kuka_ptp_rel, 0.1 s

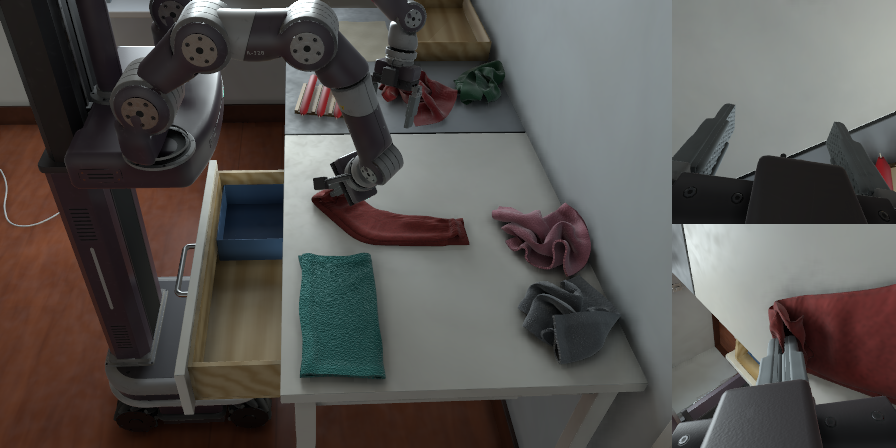R joints 5 44 31 84 42 56 -73, 392 -95 173, -32 59 -74, 41 -62 -67, 4. L joints -5 47 15 71 20 56 -132, 521 89 236, -15 -27 -95, -83 56 -3, 94. Torso joints 679. Base. Camera 320 -1126 1015, 5 74 -67, 100 -5 2

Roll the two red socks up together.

R: PTP_REL {A1 0.41, A2 7.11, A3 -12.75, A4 6.52, A5 -0.04, A6 0.09, A7 -0.48}
R: GRIP(6.2)
L: GRIP(93.6)
